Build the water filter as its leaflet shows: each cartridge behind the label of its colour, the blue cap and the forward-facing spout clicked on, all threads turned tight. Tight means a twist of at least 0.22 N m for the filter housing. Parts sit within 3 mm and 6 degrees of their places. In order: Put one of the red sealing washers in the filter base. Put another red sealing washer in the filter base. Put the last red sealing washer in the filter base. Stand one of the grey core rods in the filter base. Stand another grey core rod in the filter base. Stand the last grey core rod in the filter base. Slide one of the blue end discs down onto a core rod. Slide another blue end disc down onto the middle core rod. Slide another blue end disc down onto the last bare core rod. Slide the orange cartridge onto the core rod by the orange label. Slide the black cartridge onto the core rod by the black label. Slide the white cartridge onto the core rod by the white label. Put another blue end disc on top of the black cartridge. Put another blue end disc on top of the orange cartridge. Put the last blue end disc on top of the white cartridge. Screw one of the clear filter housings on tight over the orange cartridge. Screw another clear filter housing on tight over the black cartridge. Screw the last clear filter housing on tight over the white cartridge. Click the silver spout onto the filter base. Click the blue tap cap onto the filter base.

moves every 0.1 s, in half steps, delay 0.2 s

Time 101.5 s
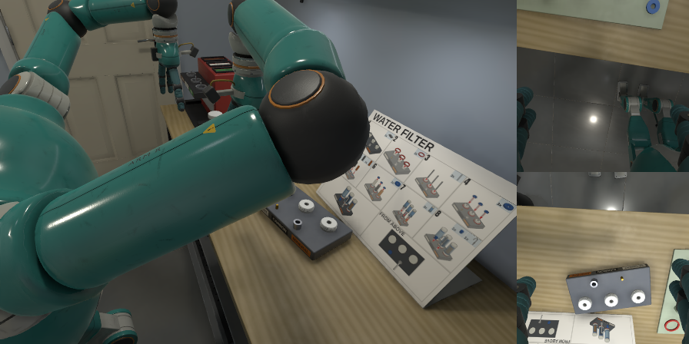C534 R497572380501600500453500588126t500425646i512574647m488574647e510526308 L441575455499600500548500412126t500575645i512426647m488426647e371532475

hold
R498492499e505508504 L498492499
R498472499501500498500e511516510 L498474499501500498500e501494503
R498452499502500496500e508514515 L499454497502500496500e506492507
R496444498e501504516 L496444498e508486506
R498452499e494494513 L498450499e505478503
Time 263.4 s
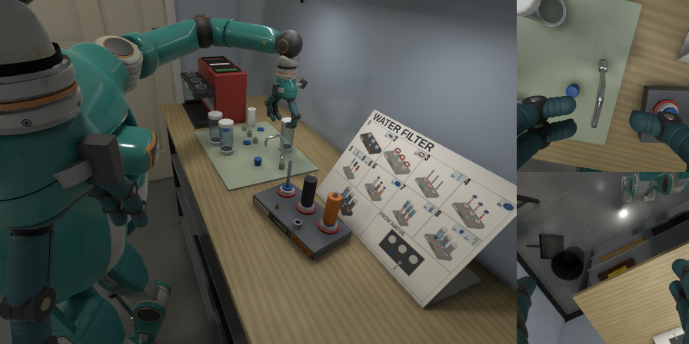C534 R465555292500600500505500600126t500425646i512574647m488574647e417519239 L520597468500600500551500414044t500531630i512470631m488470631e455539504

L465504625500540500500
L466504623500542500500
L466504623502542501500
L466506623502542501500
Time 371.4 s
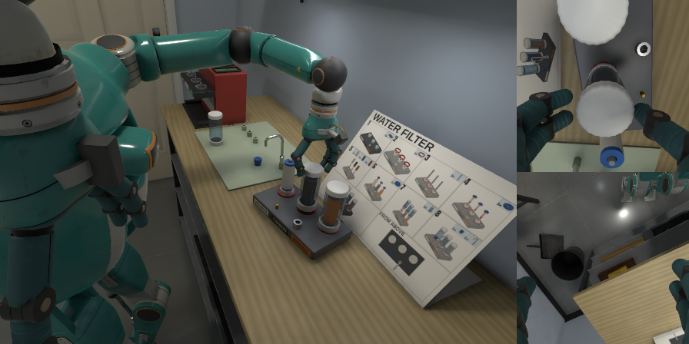C534 R465556292500600499505501600126t500425646i512574647m488574647e417519239 L538601408500600500414500449057t500538645i512463647m488463647e490541466

L500502500500388500500
L500500500500388500500
L500498500500388500500
L500500500500388500500
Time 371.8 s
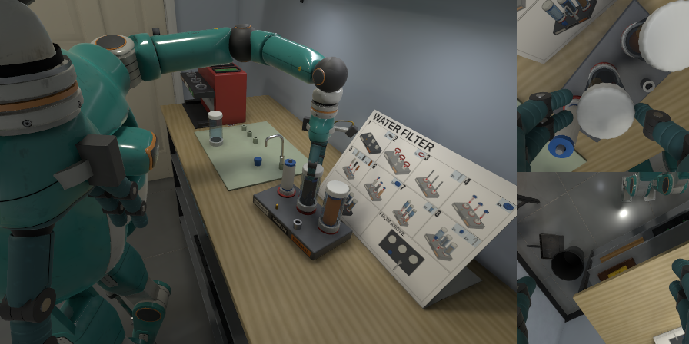C534 R465556292500600499505501600126t500425646i512574647m488574647e417520239 L538601408500600500479500402057t500538645i512463647m488463647e490539466

L500500500500388500500
L500500500500388500500
L500500500500388500500
L500500500499388502500e499490497
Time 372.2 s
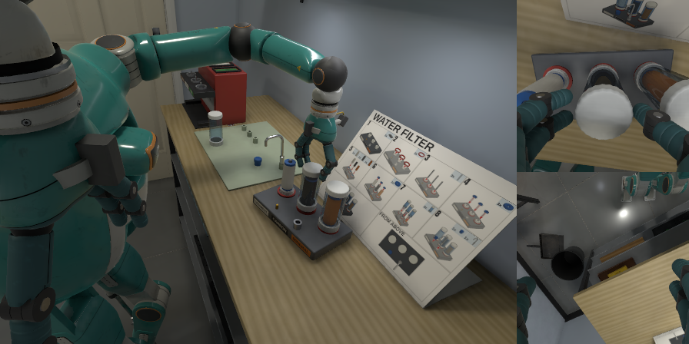C534 R465556292500600499505501600126t500425646i512574647m488574647e417520239 L538601408500600500558500418057t500538645i512463647m488463647e490538466

L500500500499388502500
L500498500500388500500
L500500500500388500500
L500500500500388500500
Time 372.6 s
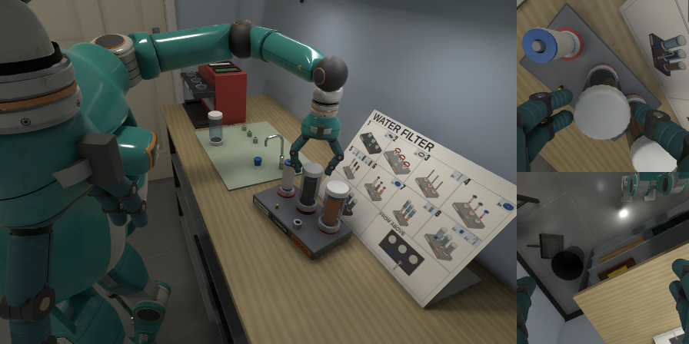C534 R465555292500600499505501600126t500425646i512574647m488574647e417519239 L538601408500600500599500487057t500538645i512463647m488463647e490537465

L500500500500390500500
L500500500500388500500
L500500500500388500500e499488497
L500500500499388502500
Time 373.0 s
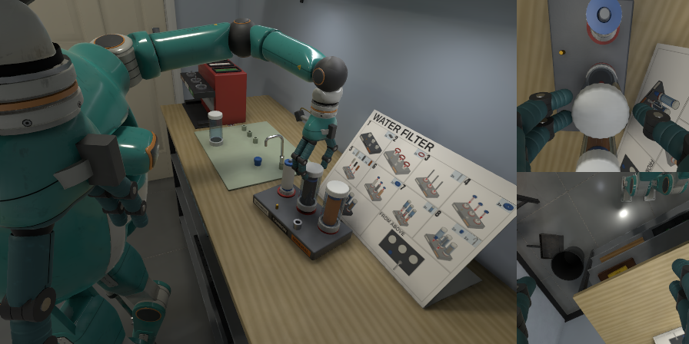C534 R465556292500600499505501600126t500425646i512574647m488574647e417519239 L538600408500600500577500564057t500538645i512463647m488463647e490536465

L500500500498388499500t500496500i500504500m500504500
L500500500500388500500t500495500i500505500m500505500
L500500500500396500500t500495500i500505500m500505500
L500500500500434500500t500495500i500505500m500505500
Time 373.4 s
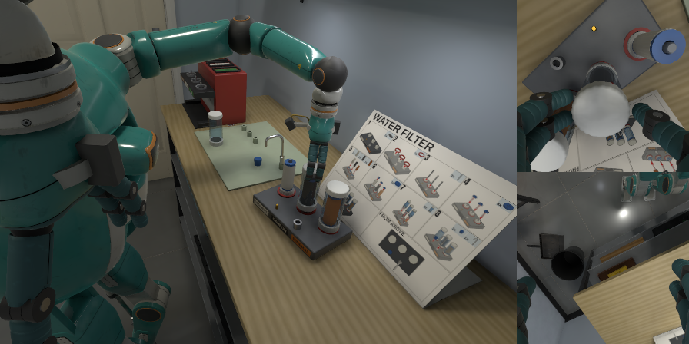C534 R465556292500600499505501600126t500425646i512574647m488574647e417519239 L538601408500600500505500600054t500536645i512465647m488465647e490534465

Lt500495500i500501500m500505500
L502500501500496500500t500499500i500499500m500501500
Lt500491498i500507499m500507499
Lt500483495i500515497m500514497
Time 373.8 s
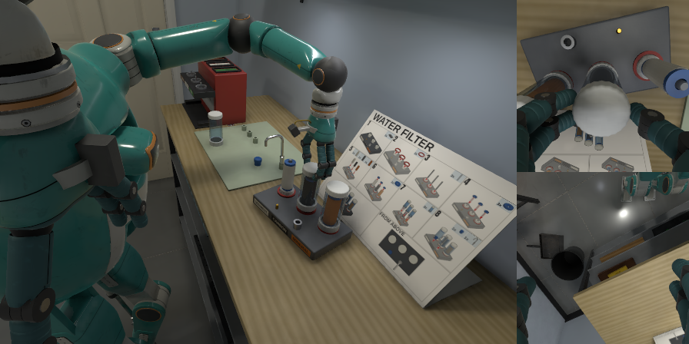C534 R465556292500600499505501600126t500425646i512574647m488574647e417519239 L538601408500600500466500594047t500532646i512467647m488468647e490533464

L500500500t500476492i500521495m500519495
L500500500500508500500
L500500500500546500500t500476492i500521495m500519495
L500500500500588500500
L500500500500608500500
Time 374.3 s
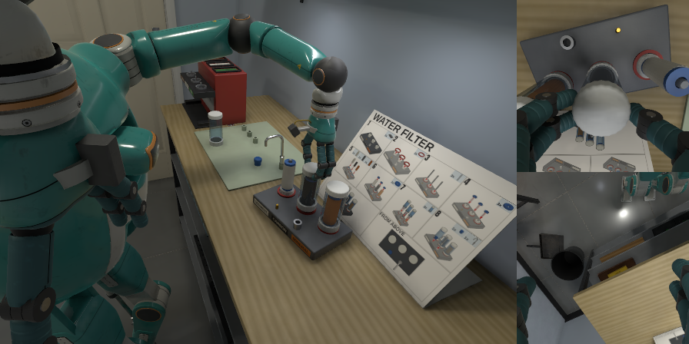C534 R465556292500600499505501600126t500425646i512574647m488574647e417519239 L538601408500600500472500596043t500530645i512469647m488470647e490533464

L499500502500612500500t500476492e502502501
L499500502500610500500
L499500502503612499500
L498500504503612499500
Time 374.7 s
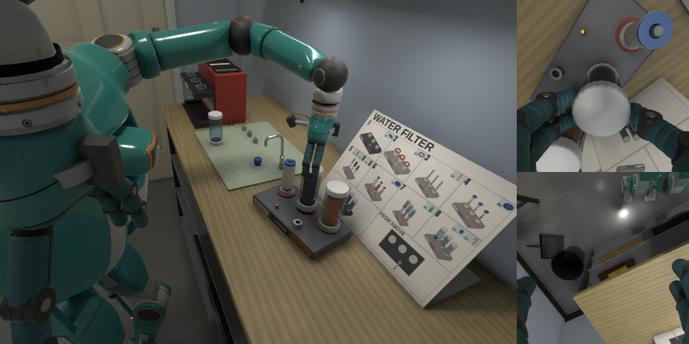C534 R465556292500600499505501600126t500425646i512574647m488574647e417520239 L538601408500600499548501588043t500530645i512469647m488470647e490535465

L498500504500612500500
L498500504500612500500
L499500506501612498500
L499500506501612498500
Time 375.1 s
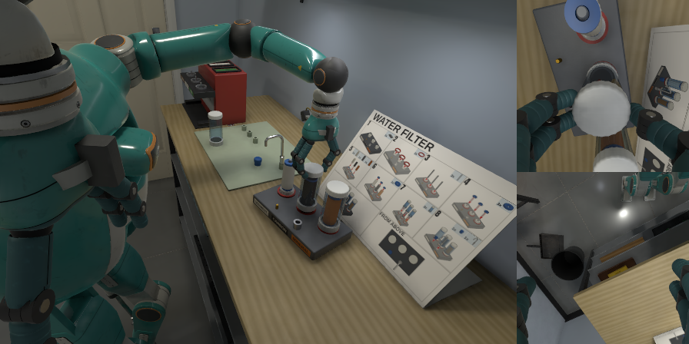C534 R465556291500600499505501600126t500425646i512574647m488574647e417520239 L538601407500600499597501525043t500530645i512469647m488470647e490536465

L499500506503612499500
L501500507503612499500e500498500
L501500507501610498500
L503500508501610498500
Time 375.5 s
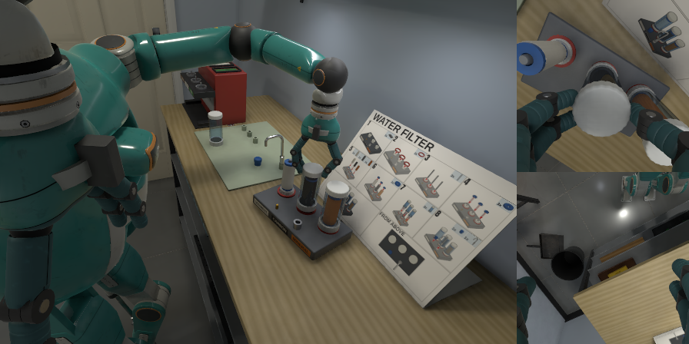C534 R465556291500600499505501600126t500425646i512574647m488574647e417520239 L538601407500600500584500445043t500530645i512469647m488470647e491538465

L503500508501612498500
L504500506500612500500
L504500506500610500500
L505500504501612498500
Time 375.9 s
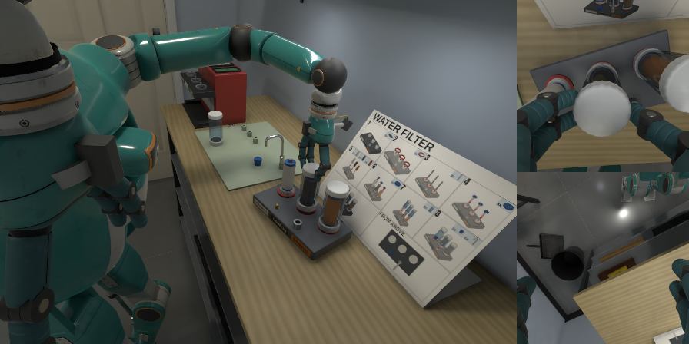C534 R465556291500600499505501600126t500425646i512574647m488574647e417520239 L537601407500600500517500401043t500531645i512470647m488471647e491539465

L505500504499612497500
L505500504498614499500
L505500503500612500500e500498500
L505500503501610498500
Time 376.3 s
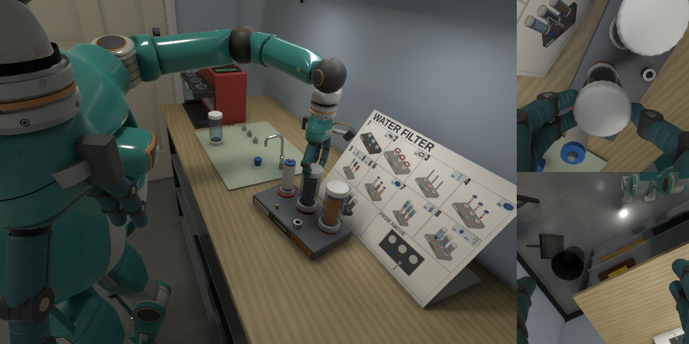C534 R465555292500600499505501600126t500425646i512574647m488574647e417520239 L537601408500600500439500421043t500531645i512470647m488471647e491540466

L504500502501612498500
L504500502500612500500
L504500502500612500500
L502500501500612500500
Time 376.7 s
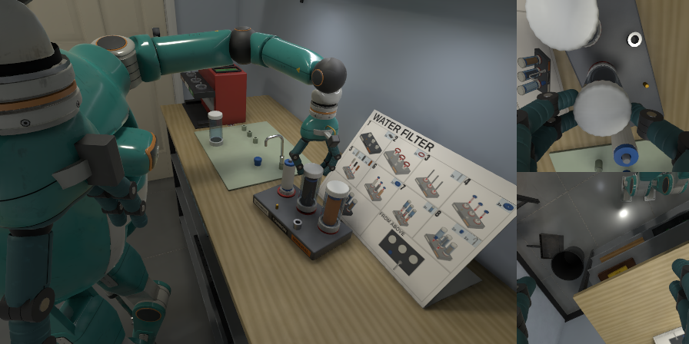C534 R465556292500600499505501600126t500425646i512574647m488574647e417520239 L537601408500600500400500491043t500531645i512470647m488471647e491541466

L502500501500606500500t500481495i500514497m500513497
L502500501500568500500t500494499i500505499m500505499
Lt500501500i500499500m500499500
Lt500502500i500498500m500498500
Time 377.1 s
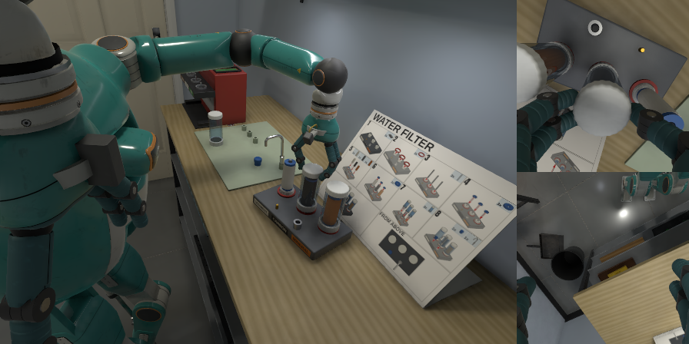C534 R465556292500600499505501600126t500425646i512574647m488574647e417520239 L538601408499600500422500563044t500531645i512469647m488471647e491542466

L500500500500500500500t500503500i500497500m500497500
Lt500504500i500496500m500496500
Lt500505500i500495500m500494500
Li500497500
Lt500502500
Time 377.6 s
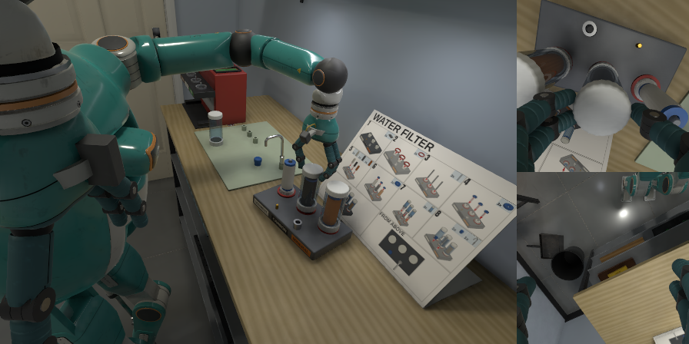C534 R465556292500600499505501600126t500425646i512574647m488574647e417520239 L538601408500600500425500566051t500535645i512466647m488468647e491542466

Lm500499500
hold
hold
L500500500500454500500
L500500500500408500500e498492499
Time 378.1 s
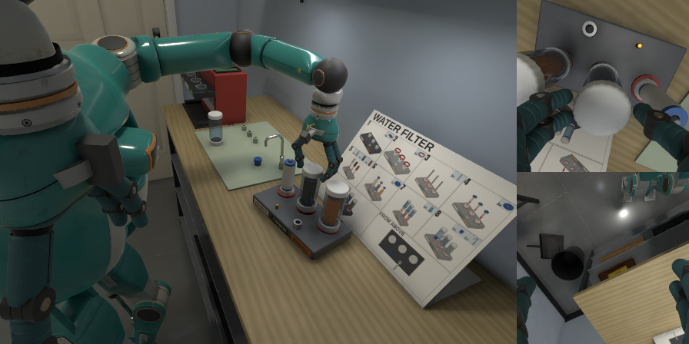C534 R465556292500600499505501600126t500425646i512574647m488574647e417520239 L538601408500600500425500566058t500538645i512463647m488463647e491542466

L500500500500390500500
L502500501500388500500
L500502500500390500500
L500500500500390500500
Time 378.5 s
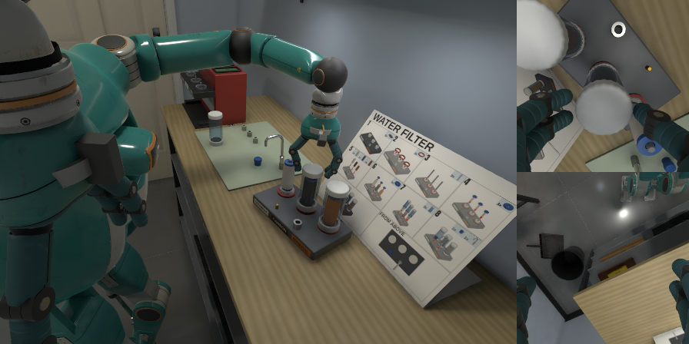C534 R465555292500600499505501600126t500425646i512574647m488574647e417519239 L538601408500600500400500509058t500538645i512463647m488463647e491541466

L500498500500388500500
L500500500500388500500
L500500500500388500500e500490500
L500500500500388500500
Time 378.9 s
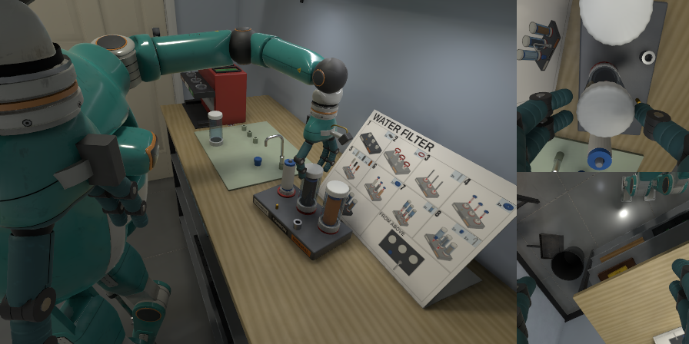C534 R465556292500600499505501600126t500425646i512574647m488574647e417520239 L538601408500600500426500433058t500538645i512463647m488463647e491541466

L500500500500388500500
L500498500498388499500
L500500500498388499500
L500500500500388500500
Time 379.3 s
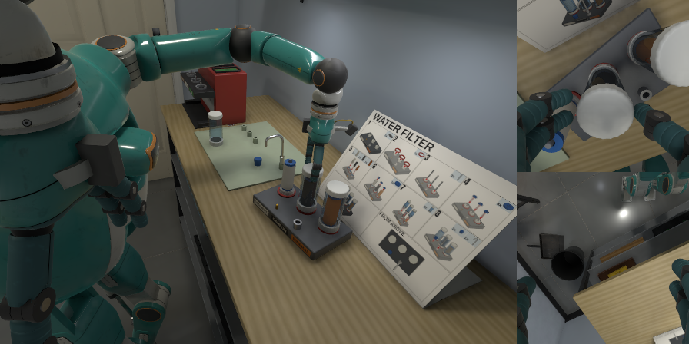C534 R465555292500600499505501600126t500425646i512574647m488574647e417520239 L538601408500600500499500400058t500538645i512463647m488463647e491539465

L500500500499388502500
L500500500499388502500e499490497
L500500500500390500500
L500498500500388500500
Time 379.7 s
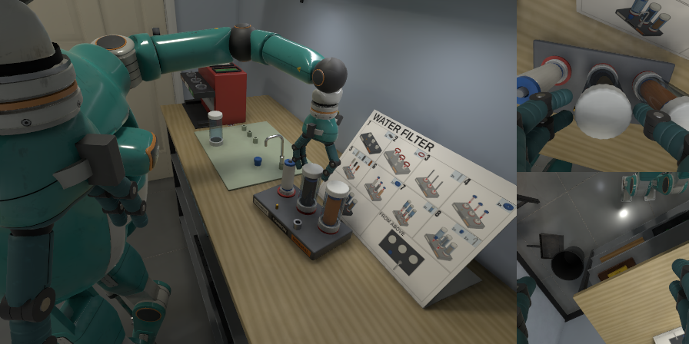C534 R465556292500600499505501600126t500425646i512574647m488574647e417520239 L538601408500600500573500432058t500538645i512463647m488463647e490539466

L500502500499388502500
L500500500500388500500
L500500500500388500500
L500500500500388500500
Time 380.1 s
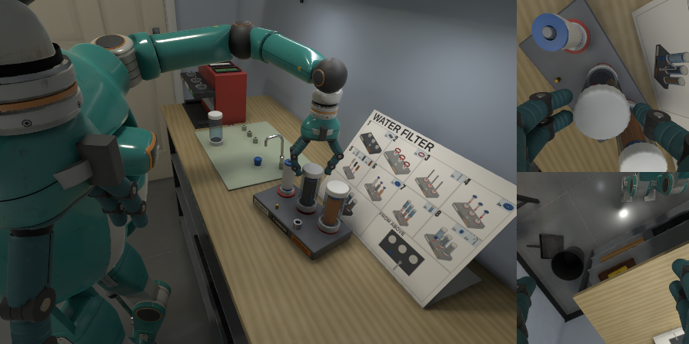C534 R465556292500600499505501600126t500425646i512574647m488574647e417520239 L538601408500600500600500507058t500538645i512463647m488463647e490537465

L500500500499388502500e499488497
L500500500499388502500
L500498500500388500500
L500500500500388500500t500496500i500504500m500504500
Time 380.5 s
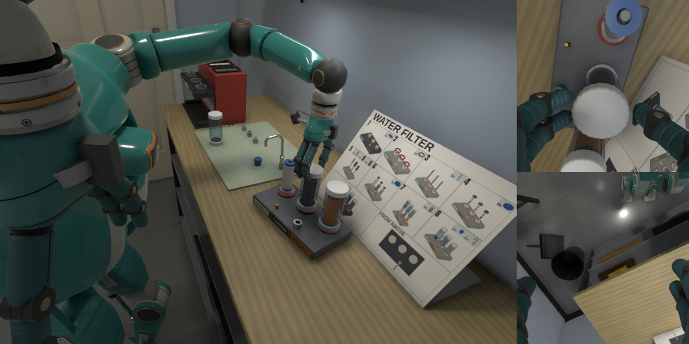C534 R465555292500600499505501600126t500425646i512574647m488574647e417520239 L538601408500600500562500578058t500538645i512463647m488463647e490536465

L500500500500390500500t500495500i500505500m500505500
L500500500500396500500t500495500i500505500m500505500
L500500500500432500500t500495500i500505500m500505500
Lt500495500i500501500m500505500
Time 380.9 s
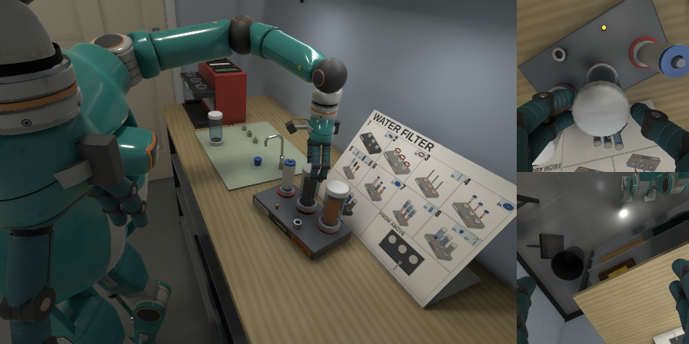C534 R465556292500600499505501600126t500425646i512574647m488574647e417520239 L538601408500600500486500599051t500535645i512466647m488466647e490534465

Lt500499500m500506500
Lt500495499i500505499m500504499
Lt500486496i500513497m500511497
Lt500477493i500519495m500517495
L500500500500506500500t500476492i500520495m500518495
L500500500500546500500t500475492i500520495m500519495
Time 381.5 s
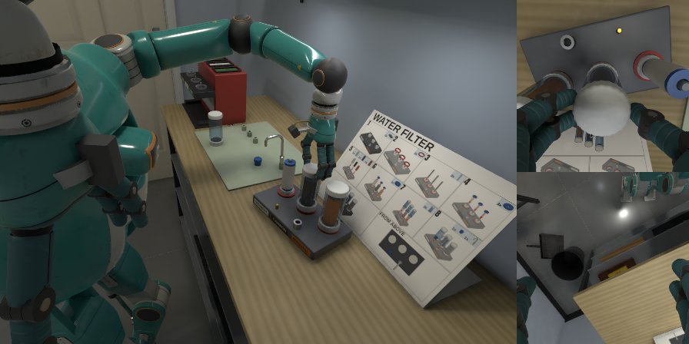C534 R465556292500600499505501600126t500425646i512574647m488574647e417520239 L538601408500600500467500594045t500532645i512468647m488470647e490534464

L500500500500588500500t500476492
L500500500500608500500
L499500502500612500500
L499500502500612500500e499500502
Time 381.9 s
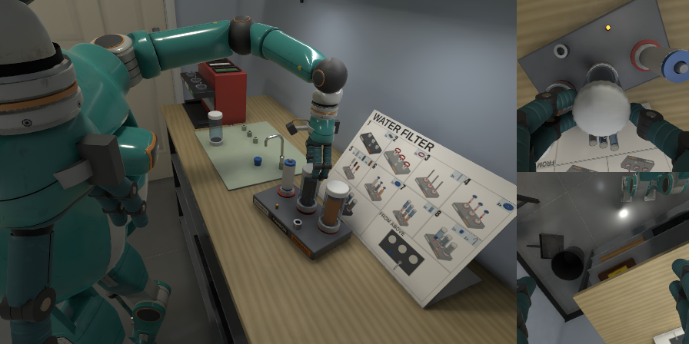C534 R465556292500600499505501600126t500425646i512574647m488574647e417520239 L538601408500600500498500600043t500531645i512469646m488470646e490535465

L499500502500612500500
L498500504501614498500
L498500504501612498500
L498500504503610499500
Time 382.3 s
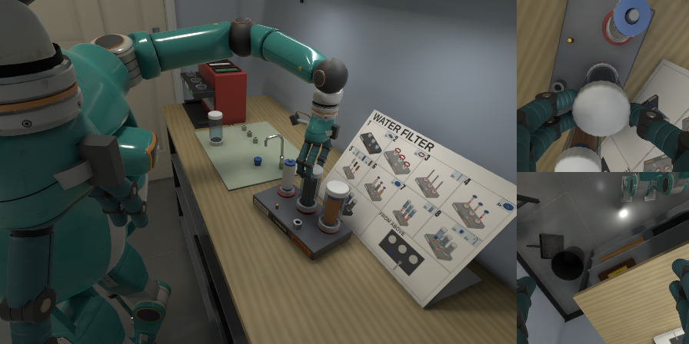C534 R465556292500600499505501600126t500425646i512574647m488574647e417520239 L538601408500600499572501569043t500530645i512469646m488470646e490536465

L500500504503612499500
L499500506500614500500
L499500506500612500500
L501500507501610498500
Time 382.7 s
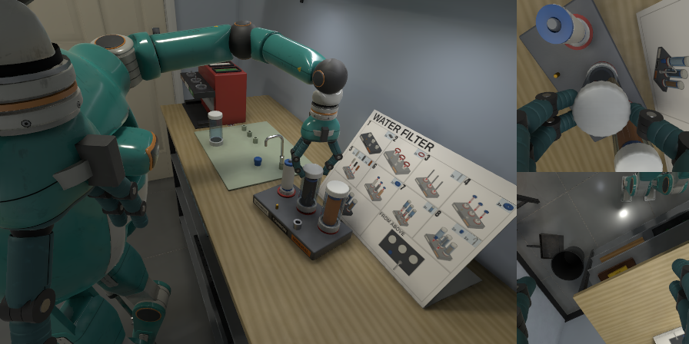C534 R465556291500600499505501600126t500425646i512574647m488574647e417520239 L538602407500600500600500494043t500531645i512469646m488470646e490538465

L501500507501610498500
L501500507501612498500e499498502
L504500506501612498500
L504500506501612498500
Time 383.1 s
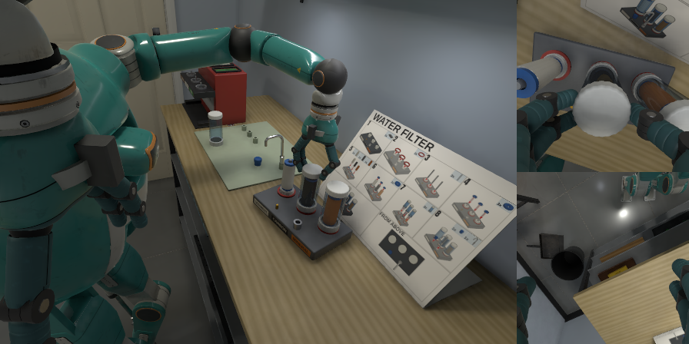C534 R465556291500600499505501600126t500425646i512574647m488574647e417520239 L537602407499600499563500423043t500531645i512469646m488471646e491539465

L504500506501612498500
L504500506501614498500
L505500504501612498500
L505500504500610500500
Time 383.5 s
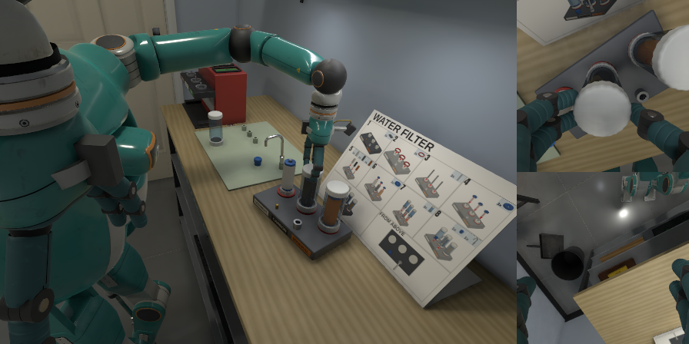C534 R465556292500600499505501600126t500425646i512574647m488574647e417520239 L537602408500600500486500401043t500531645i512470646m488471646e491540465

L505500503500612500500
L505500503500614500500
L504500502499612497500
L504500502499612497500e499498502
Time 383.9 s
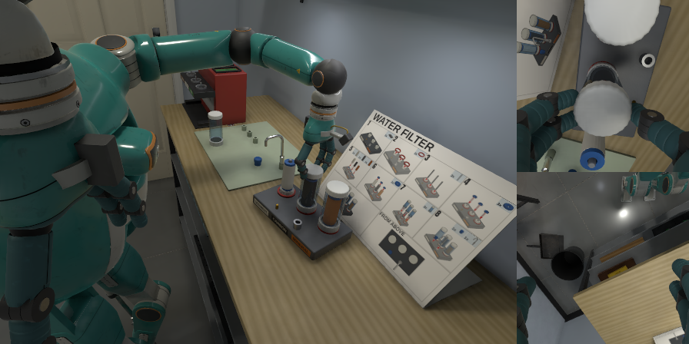C534 R465555292500600499505501600126t500425646i512574647m488574647e417520239 L537602408499600500418500443043t500532645i512470646m488472646e491541465

L504500502500614500500
L504500502500612500500
L502500501500604500500t500481495i500514497m500513497
L502500501501566498500t500493499i500505499m500504499
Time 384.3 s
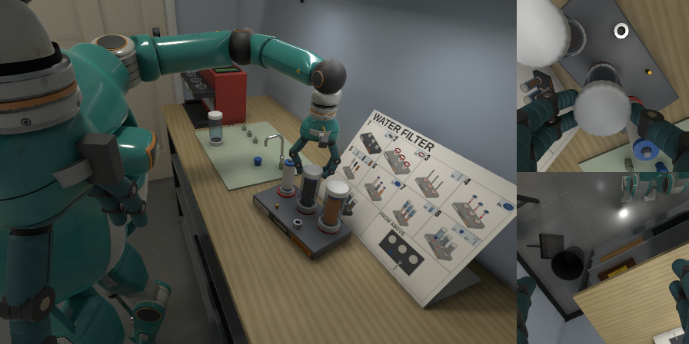C534 R465555292500600499505501600126t500425646i512574647m488574647e417519239 L537602408500600500403500523043t500531645i512470646m488471646e490542466

L500500500500524500500t500501500i500499500m500499500
L500500500500504500500t500502500i500498500m500498500
Lt500503500i500497500m500497500
Lt500504500i500496500m500496500
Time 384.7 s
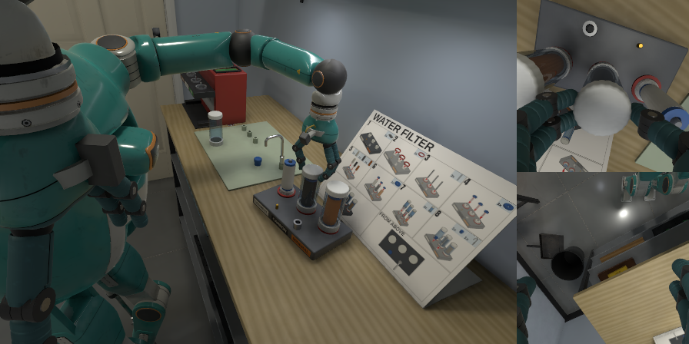C534 R465556292500600499505501600126t500425646i512574647m488574647e417519239 L538602408500600500425500566046t500532645i512468647m488470647e491542466

Lt500505500i500496500m500494500
Lt500503500
hold
hold
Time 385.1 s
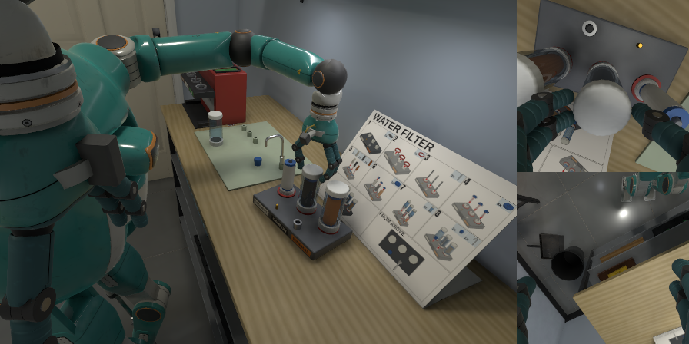C534 R465556292500600499505501600126t500425646i512574647m488574647e417519239 L538602408500600500425500566055t500537645i512464647m488465647e491542466

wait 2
L500500500500458500500
L500500500500416500500
L500500500500398500500
L500500500500398500500
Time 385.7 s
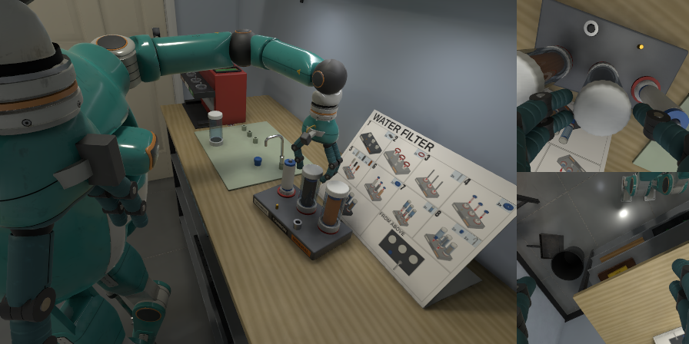C534 R465556292500600499505501600126t500425646i512574647m488574647e417519239 L538602408500600500418500558057t500538645i512463647m488463647e491542466

L500500500500396500500e500490500
L500500500500398500500
L500498500500398500500
L500500500498396499500
